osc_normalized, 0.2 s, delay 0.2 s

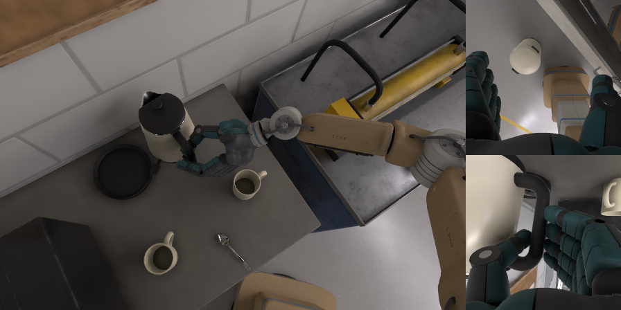R 530 -521 184, 78 40 -48, -49 87 -7, 17, tips 0 -31 181, 43 12 183, 14 12 183, -14 12 183, -43 12 183. L 654 241 126, 0 1 -100, 0 -100 -1, 156, tips 0 97 180, 43 -93 183, 14 -93 183, -14 -93 183, -43 -93 183. Camera 414 -317 932, 2 -31 -95, -97 -22 5

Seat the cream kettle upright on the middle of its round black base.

[0.166, 0.151, -0.005, -0.004, 0.014, 0.107, 0.97, 0.000, 0.000, 0.000, 0.000, 0.000, 0.000, 0.000, 0.000, 0.000, 0.000, 0.000, 0.000, 0.000, 0.000, 0.000, 0.000, 0.000, 0.000, 0.000, 0.000, 0.000, -1.00, 0.000, 0.000, 0.000, 0.000, 0.000, 0.000, 0.000, 0.000, 0.000, 0.000, 0.000, 0.000, 0.000, 0.000, 0.000]
